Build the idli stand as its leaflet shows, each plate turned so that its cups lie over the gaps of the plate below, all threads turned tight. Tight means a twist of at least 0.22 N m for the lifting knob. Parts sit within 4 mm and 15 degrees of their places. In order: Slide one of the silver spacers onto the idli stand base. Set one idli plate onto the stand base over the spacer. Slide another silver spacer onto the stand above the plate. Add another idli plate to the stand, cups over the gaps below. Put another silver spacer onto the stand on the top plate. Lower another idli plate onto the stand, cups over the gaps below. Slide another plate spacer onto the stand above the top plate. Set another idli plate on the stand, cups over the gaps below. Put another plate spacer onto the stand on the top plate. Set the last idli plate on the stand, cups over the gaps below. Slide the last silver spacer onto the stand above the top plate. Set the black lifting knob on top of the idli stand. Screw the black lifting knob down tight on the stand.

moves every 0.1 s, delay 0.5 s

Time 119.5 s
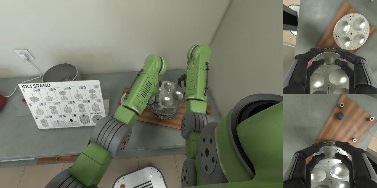C556 R566661364504600501535500406028t518478647i518522647m482521646r482478646e551617289 L513661345496600499465500594027t518522646i518478646m482478646r482522646e480605277

Lr500498500
hold
R499499499t500497500i500503500m500502500r500499500 L499498498t500503500i500497500m500499499r500501500
R503499500t500492500i500508500m500509500r500492500 L495497497
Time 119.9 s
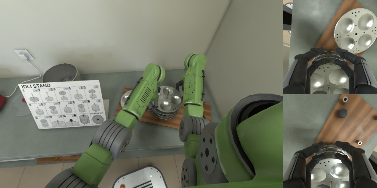C556 R566670364504600501535500406028t518478647i518522647m482522647r482479646e550621288 L513670345496600499465500594027t518522646i518478646m482478647r482522646e480608277

R507497501m500510499r500491500 L491494495r500502500
R509486501m500508500 L488484495500498500500m500498500
R510478499500502501500m500502500r500497500 L486477495500496500500m500498501
R517487490500507504500 L480485495500490500500
